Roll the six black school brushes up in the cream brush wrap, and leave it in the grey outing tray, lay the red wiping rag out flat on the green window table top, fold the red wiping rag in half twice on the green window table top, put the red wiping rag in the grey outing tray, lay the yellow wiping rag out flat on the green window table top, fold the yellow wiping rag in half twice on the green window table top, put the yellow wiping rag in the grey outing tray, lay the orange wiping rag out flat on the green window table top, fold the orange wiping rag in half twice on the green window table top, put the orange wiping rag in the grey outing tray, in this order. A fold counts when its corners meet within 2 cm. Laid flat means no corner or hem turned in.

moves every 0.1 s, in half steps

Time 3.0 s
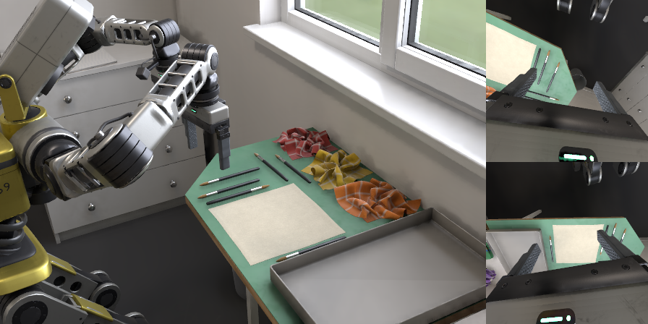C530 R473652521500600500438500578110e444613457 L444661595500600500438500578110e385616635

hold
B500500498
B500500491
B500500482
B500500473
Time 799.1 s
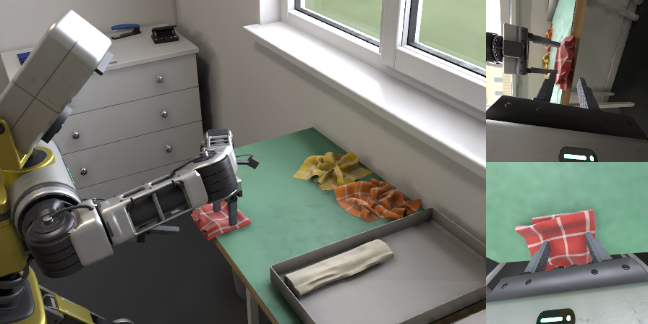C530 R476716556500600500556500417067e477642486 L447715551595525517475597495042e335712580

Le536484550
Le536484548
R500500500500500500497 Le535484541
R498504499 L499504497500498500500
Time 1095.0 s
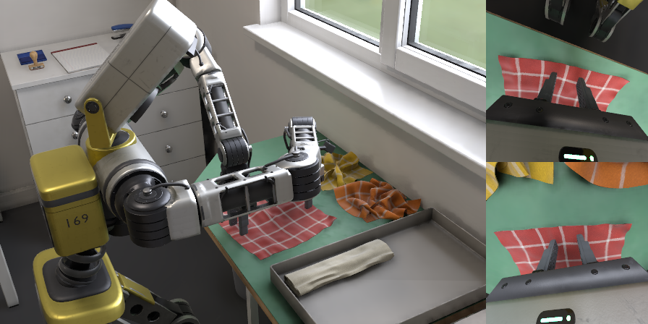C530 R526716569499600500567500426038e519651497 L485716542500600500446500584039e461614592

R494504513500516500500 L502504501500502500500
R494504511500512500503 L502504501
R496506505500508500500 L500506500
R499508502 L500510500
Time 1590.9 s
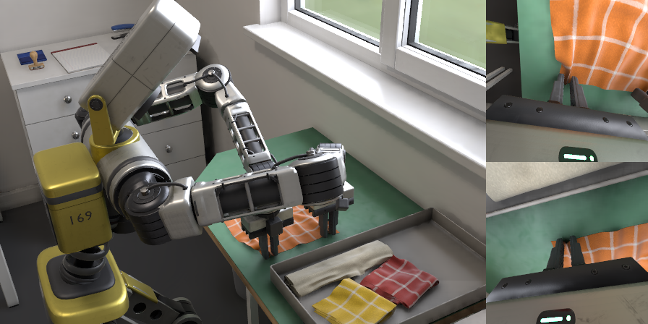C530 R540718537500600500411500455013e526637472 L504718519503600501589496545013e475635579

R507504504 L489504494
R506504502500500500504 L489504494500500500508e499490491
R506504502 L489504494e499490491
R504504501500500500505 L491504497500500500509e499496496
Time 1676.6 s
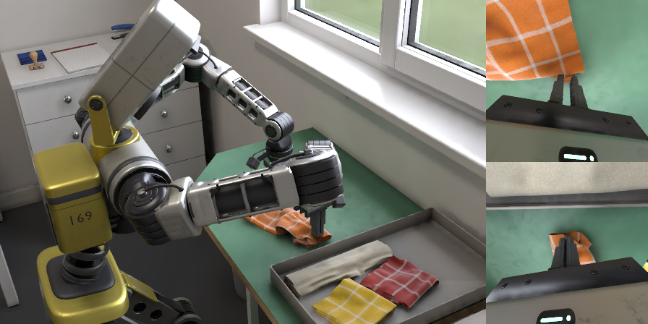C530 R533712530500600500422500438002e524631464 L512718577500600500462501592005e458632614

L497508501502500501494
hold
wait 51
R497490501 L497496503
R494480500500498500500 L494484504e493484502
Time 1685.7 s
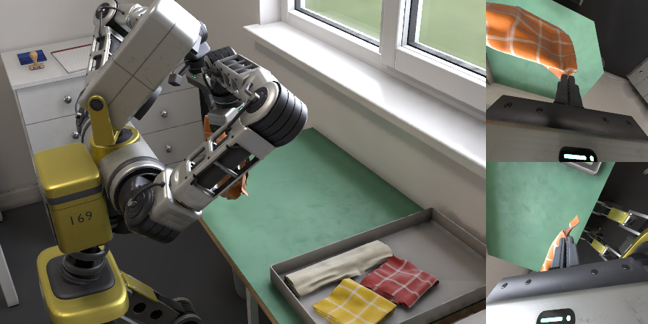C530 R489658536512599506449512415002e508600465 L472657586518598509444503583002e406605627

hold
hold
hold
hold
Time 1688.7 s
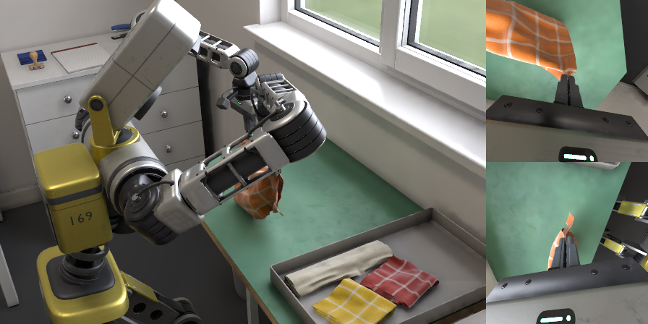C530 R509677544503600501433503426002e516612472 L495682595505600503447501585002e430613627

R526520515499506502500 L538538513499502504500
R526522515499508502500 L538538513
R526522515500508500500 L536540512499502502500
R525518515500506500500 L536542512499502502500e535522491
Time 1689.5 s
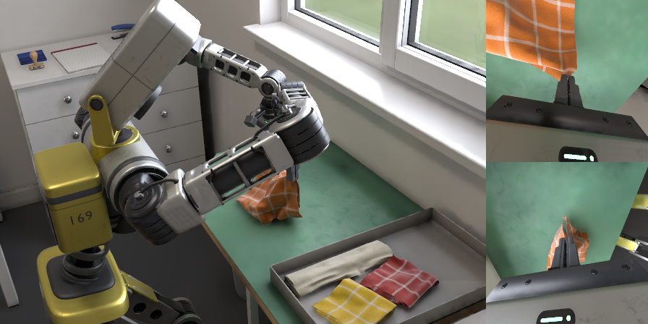C530 R519685550500600500426500433002e519618479 L511699600501600500449500586002e445624623

R513508513 L528540510
R510508514500504500500 L528538510500502500500
R507508515500504500500 L527538509
R505506516500504500500 L525538508501504498500
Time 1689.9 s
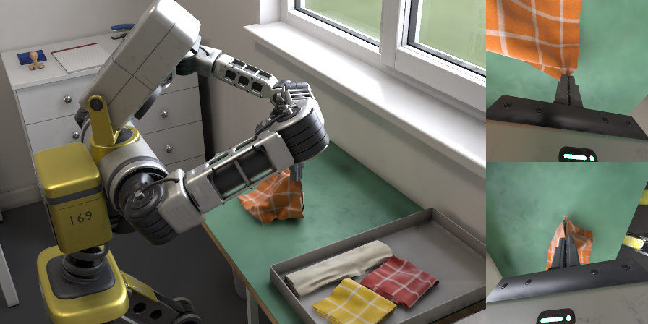C530 R522687553500600500424500435002e519619482 L517708602500600500450500587002e451630621

R502504518500504500500 L525540508
R502504518502504501500 L525538508500502500500
R501504515 L521536507500502500500e522522484
R501502509500502500500 L511522504
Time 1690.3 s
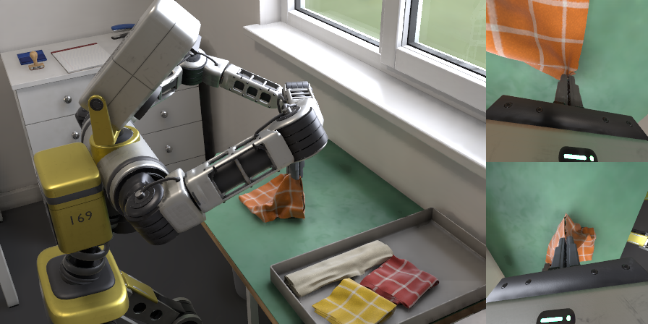C530 R522688557500600500422500437002e519620486 L521716604500600500452500588002e455636619

R499500504 L504508501
hold
hold
hold
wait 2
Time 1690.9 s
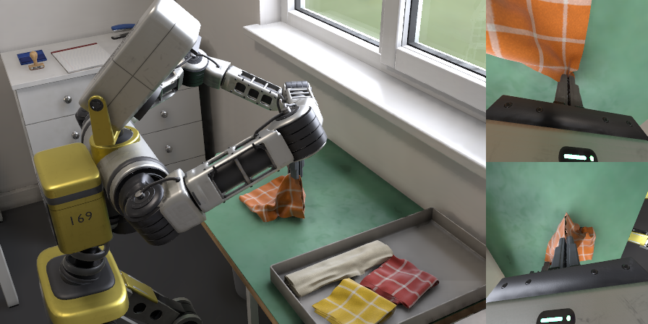C530 R522688557500600500422500437002e518621486 L522717604500600500452500588002e456637618

R496504505497500497500 L501498503492502497500
R492510510494500494500 L502498505483504494500
R490514511490500492500 L502498507479504493500
R490516511490500492500 L504498506479504493500
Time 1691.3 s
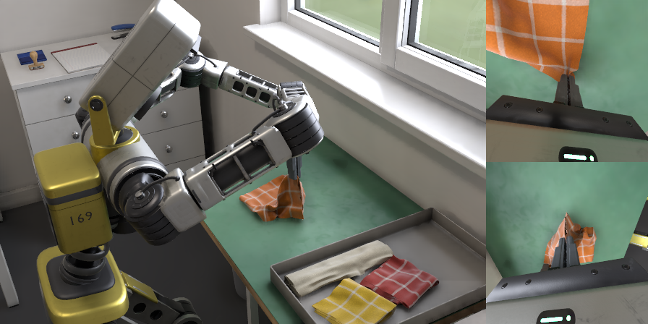C530 R521690559504600496422500437002e517620490 L522717605503599490454510588002e453639622

R490516511490500492500 L505498504479504493500
R489516513492500493500 L502500505479504493500
R489518513492500493500 L502498505479502493500
R489518513490500492500 L502498505479502493500
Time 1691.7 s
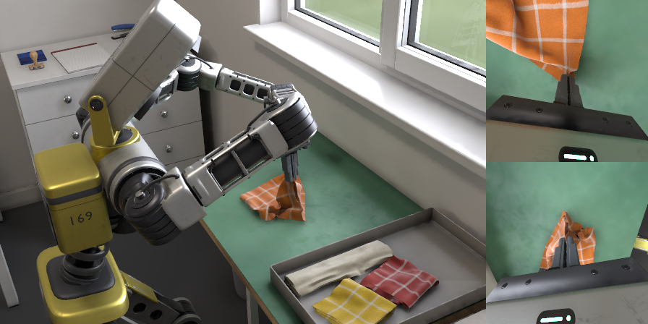C530 R518693561509599489422500437002e515621497 L523716606508597475457526587002e449643626

R489518515490500492500 L503498503479504493500
R488520517492500493500 L502500505479504493500
R488524517492500493500 L503500503479504493500
R486524516490500492500 L502500505479504493500
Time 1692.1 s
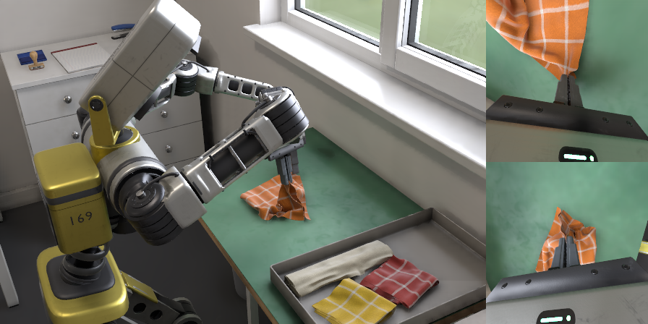C530 R516698565514597482422500437002e511623506 L524716607512591460461541583002e447648628

R486524516490500492500 L501500504481504494500
R486524516492500493500 L501500503481504494500
R486524516492500493500 L504498501487502495500
R488524517492500493500 L503500503
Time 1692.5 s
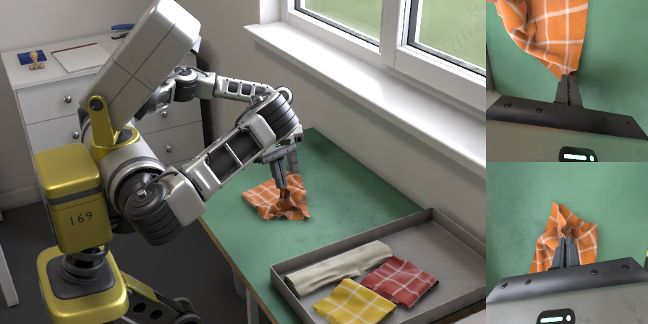C530 R513703568519595476422500437002e507627514 L524716608515585449465553577002e446653629

R489522515494500494500 L501500503498500499500
R489520513 L501502503498500499500
R489520513499500497500 L501500503498500499500
R489518513499500497500 L501500503498500499500
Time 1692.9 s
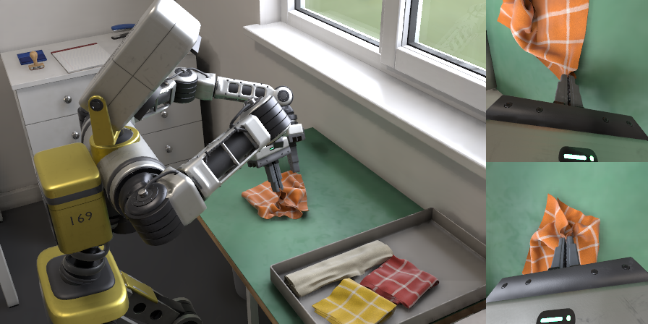C530 R510707571522593472422500437002e503630519 L524716608515584448466554577002e446654628

R492518512497500497500 L503500503496500499500
R492516510
R496510507
hold
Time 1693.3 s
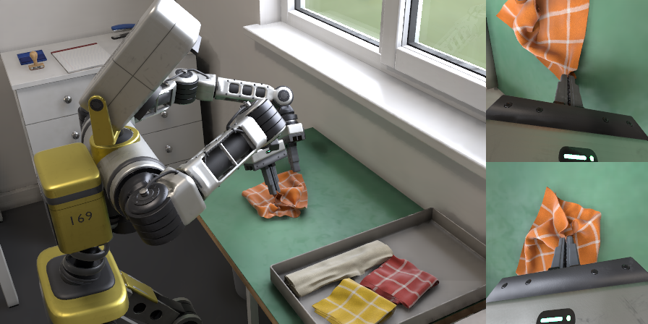C530 R509711573524593471422500437002e501633522 L525716609516583446466556576002e446654628

hold
hold
R496500499501496503500 L496500511506502500500e502488501
R493502496504490506500 L493500521512502502500
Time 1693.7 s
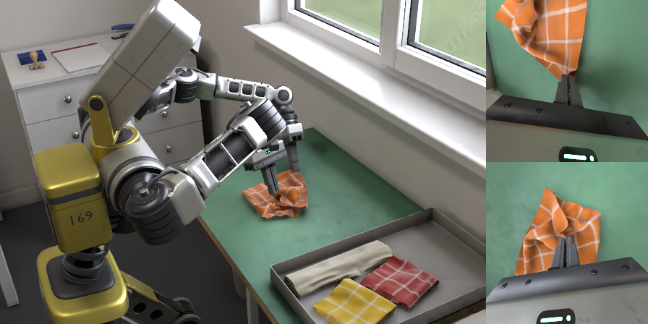C530 R508711573523593472424500436002e501633522 L524716610515584449467553578002e446654628

R491502495506488508500 L490498524514502503500
R489500496506488508500 L490500524514504503500
R491500497506488508500 L490500522514504503500
R491502497506488508500 L491500520514504503500
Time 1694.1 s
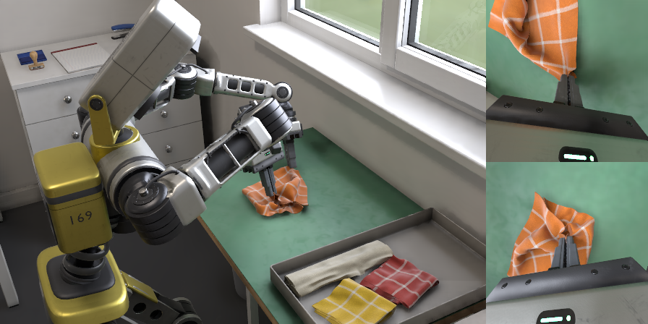C530 R506711572520596479430499429002e504631519 L522716615512590457468544584002e446651629

R493504496506488508500 L494500519514502503500
R492504497506488508500 L494500519514502503500
R492502497506488508500 L492500516514504503500
R491504497506488508500 L493502514514504503500
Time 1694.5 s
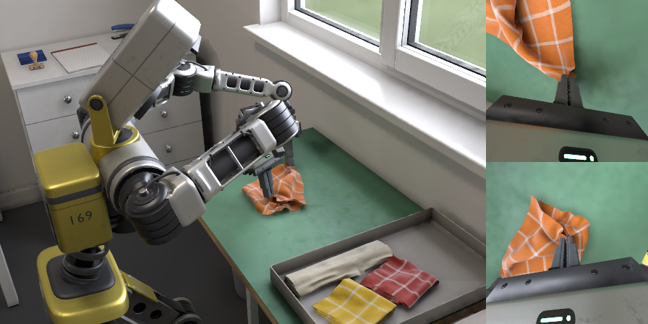C530 R505712572516597484436498423002e507631515 L521716618510594466469535588002e445648629

R493504496506488508500 L495500515514504503500
R493504496506488508500 L495500513514504503500
R493504496506486508500 L496500511516504503500
R492506497508486509500 L495502509516502503500
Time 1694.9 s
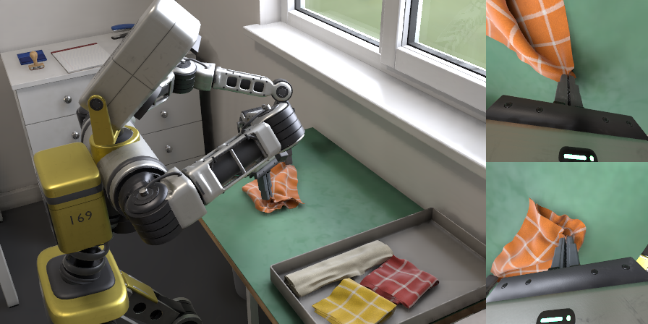C530 R503713571511599490444498417002e510631512 L520716621507597477471525592002e446646629

R494506498508486509500 L497500509514502503500
R495508496508486509500 L497500508514504503500e506484494
R495508496508486509500 L496500505513504505500e509486492
R495508496508486509500 L497500503511504504500
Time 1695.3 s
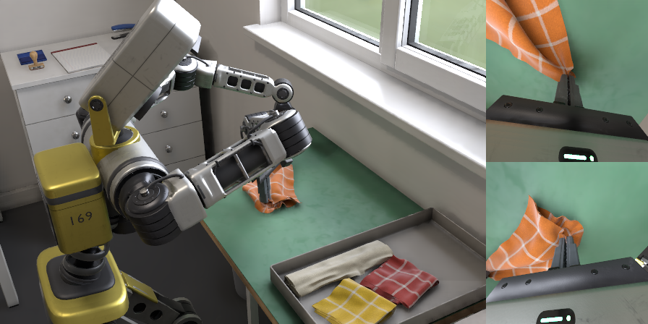C530 R502714570505600496453499412002e514632507 L519716622504599486472515595002e447643627

R494508498508486509500 L498502506511504504500
R494510498506486508500 L498502506510504501500
L499500502508504501500
R498502499501498503500 L499500502
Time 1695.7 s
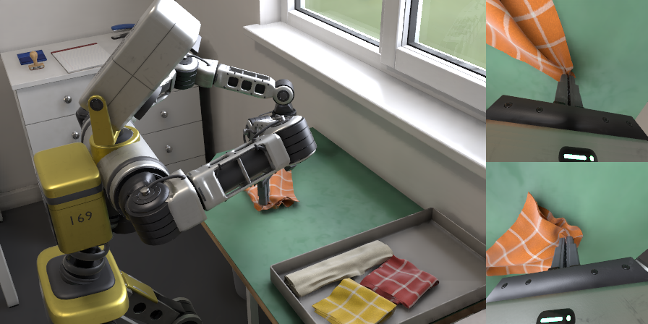C530 R501715570501600500460500408002e516634504 L519716623503600492475508596002e448642627

hold
hold
R500502500500500500512
hold
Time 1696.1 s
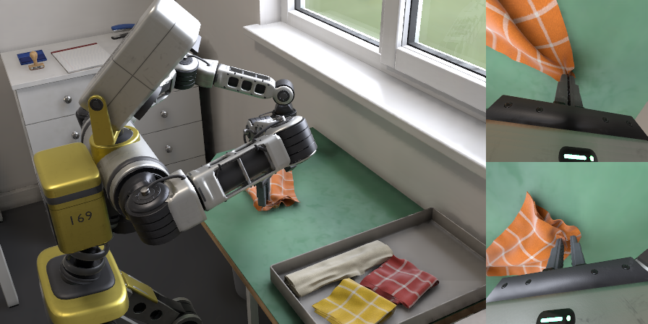C530 R501716570501600500460501408014e516634504 L519716623503600492475508596002e448642627

hold
hold
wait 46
R500500500500500500514
hold
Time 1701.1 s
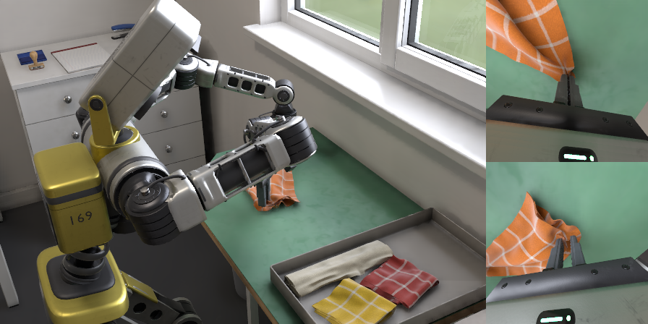C530 R501716570501600500460501408022e516634504 L519716623503600492475508596002e448642627

hold
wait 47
R500498500
R500492500
R500484500
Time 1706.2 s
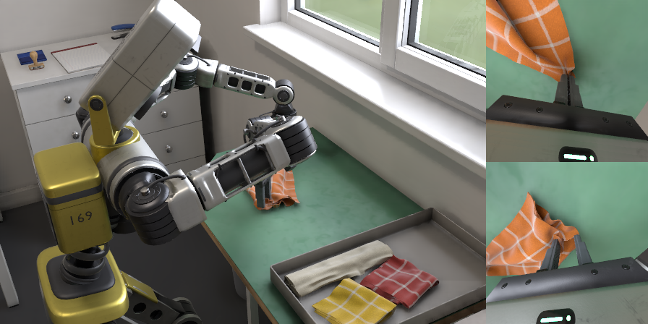C530 R501715570501600500460501408028e516634504 L519716623503600492475508596002e448642627

R500474500
R501466498
R504462501
R507464504499498502500
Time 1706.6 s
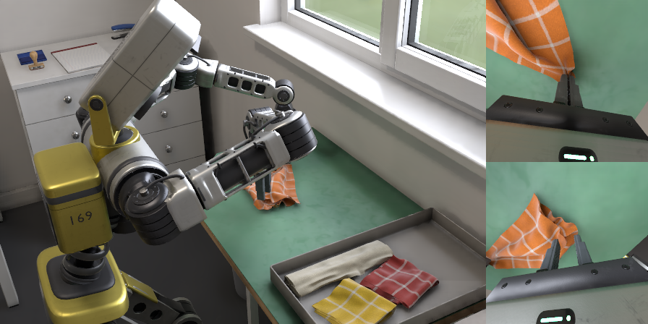C530 R502708570501600501460501408028e516631503 L519716623503600492475508596002e448642627

R509478503497488501500
R514490503500480500500
R518498502500476500500
R524498504500474500500
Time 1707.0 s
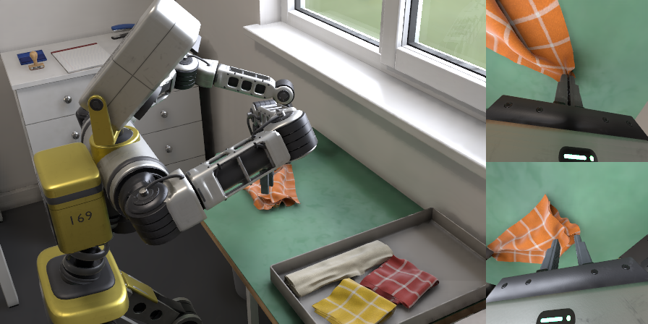C530 R504705571500600500471500404028e516631502 L519716623503600492475508596002e448642627

R526498505500474500500
R528498503500474500500
R532500505500476500500
R532504507500476500500
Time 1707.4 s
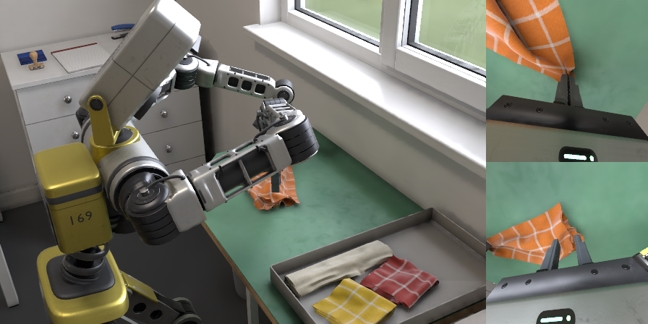C530 R510705572500600500490500400028e517633502 L519716623503600492475508596002e448642627

R532506507500474500500
R532508507501474498500
R530508506501476498500
R528510505500476500500
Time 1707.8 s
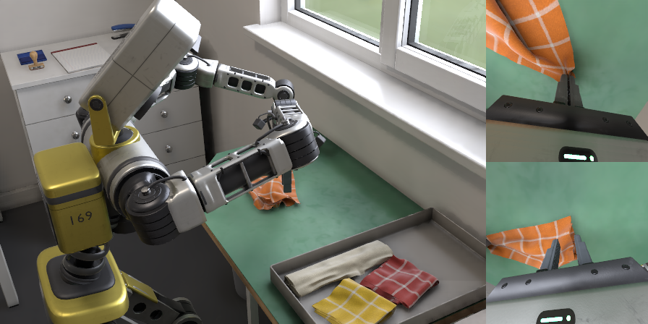C530 R517706573500600500509500400028e517636503 L519716623503600492475508596002e448642627

R526510505500474500500
R522510503500474500500
R516510501500476500500
R514510503500478500500
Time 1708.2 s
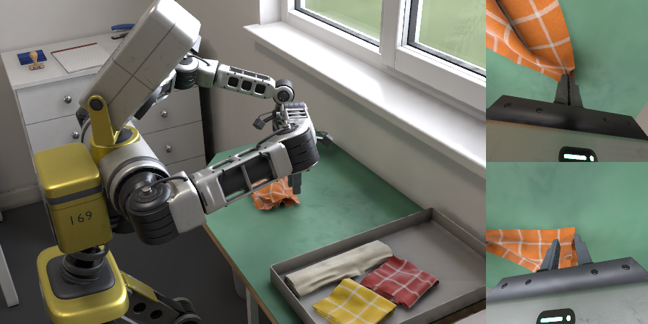C530 R522708574500600500527500404028e517639503 L519716623503600492475508596002e448642627

R508504503500486500500
R502502501
hold
hold
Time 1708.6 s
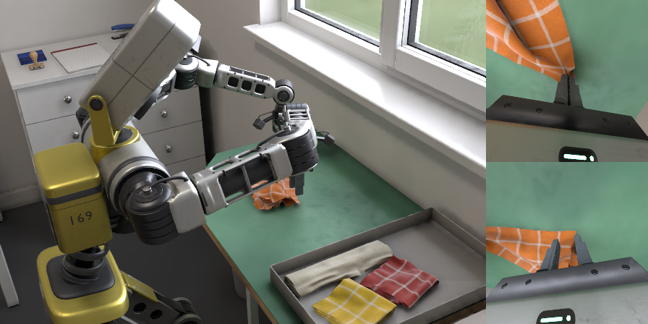C530 R523709574500600500533500406028e517640504 L519716623503600492475508596002e448642627

R503512503500512500500
R504522508500522500500
R504528506500528500500
R501528503501526498500
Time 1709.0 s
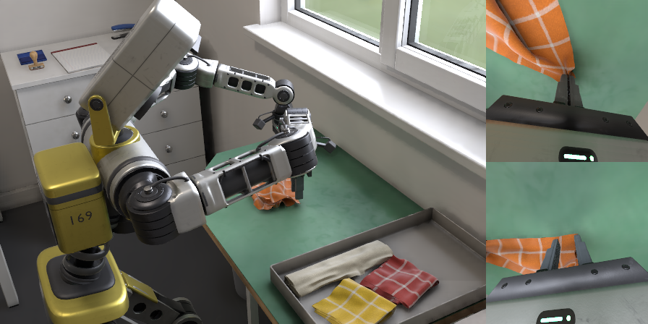C530 R524714575500600500518500402028e517642505 L519716623503600492475508596002e448642627

R500526500501518498500
R500522500
R502518501
R500516500
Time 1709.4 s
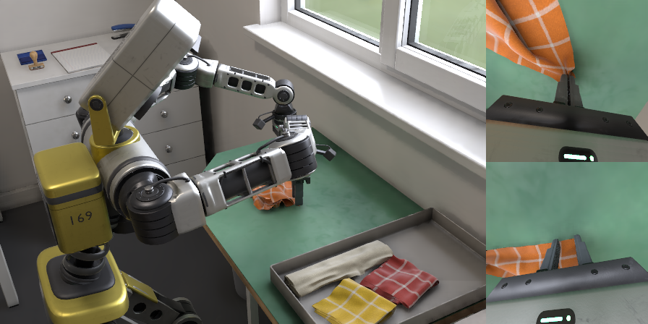C530 R524718575501600500513500401028e517644506 L519716623503600492475508596002e448642627

hold
hold
R498508499499498502497
hold
hold
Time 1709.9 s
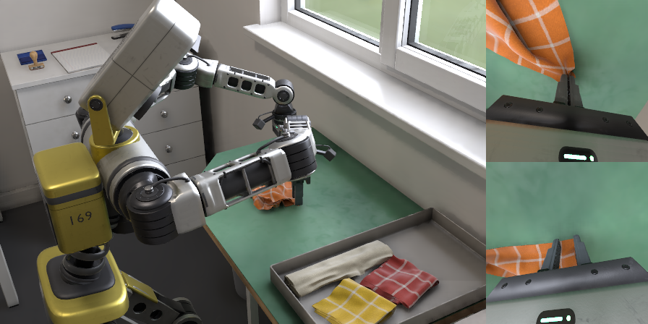C530 R524718575500600500514500401026e517644506 L519716623503600492475508596002e448642627

hold
R498508499500500500495
hold
hold
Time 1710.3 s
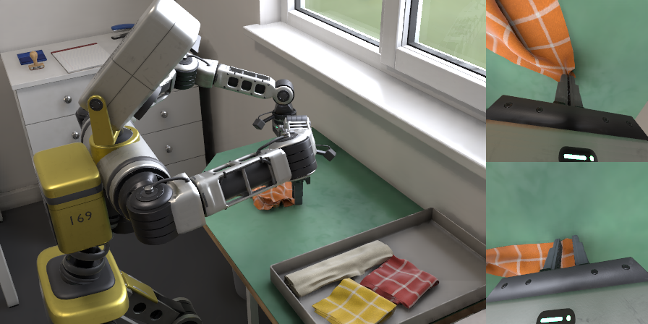C530 R523718575500600501513501401021e517644506 L519716623503600492475508596002e448642627

hold
R501508498498500499495
hold
hold
hold
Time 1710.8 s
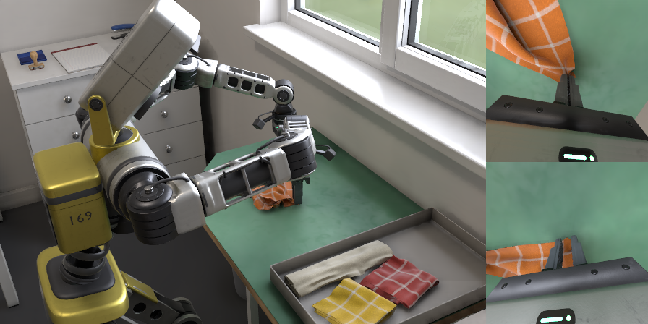C530 R524718575501600500513500401017e517644506 L519716623503600492475508596002e448642627

R499508497499500502495
hold
hold
hold
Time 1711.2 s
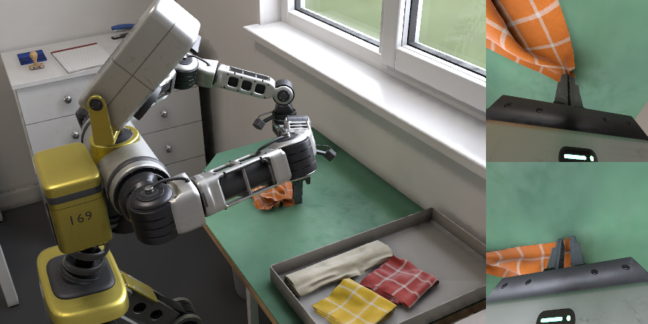C530 R524718575500600500513500401012e517644506 L519716623503600492475508596002e448642627

R499508497498500499494
R499508497498500499494
hold
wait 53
R500496500 L501498498509502503500
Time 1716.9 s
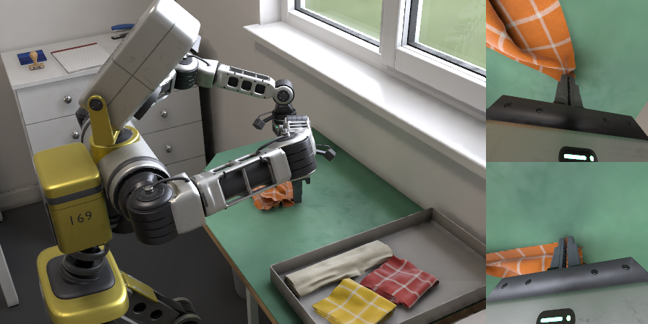C530 R523718575500600500513500401004e517644506 L519716623503600492475508596002e448642627

R500484500 L499494496517504506500
R497476501 L498486493513504505500
R498474499500498500495 L496478494
R498474499 L496474494500504500500e494478500
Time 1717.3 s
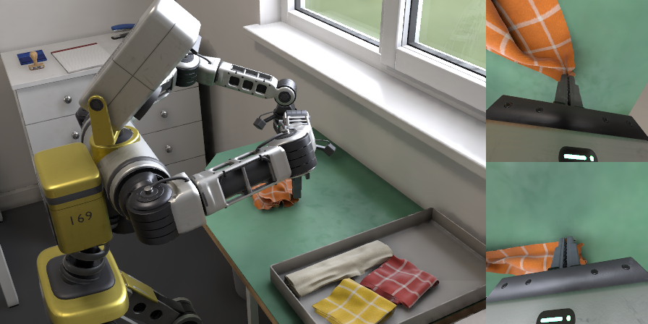C530 R523714575500600500513500401003e517642506 L518714622500600500477500597002e449639625

R499472497 L496474494
R498468495 L494470492
R498466493500498500500 L492468491500502500500
R495464490 L489462488
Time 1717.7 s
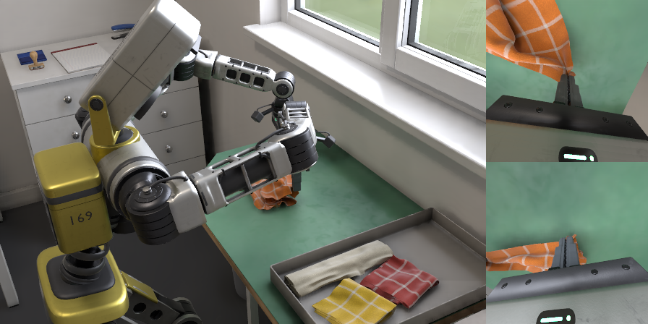C530 R523707574500600500514500401002e517638504 L517707621500600500479500598002e447635626

R493460489500498500500 L486460487
R492456487500496500500 L484456484
R493454485500496500500 L485456482
R489454482499496502500 L484454480e485470499
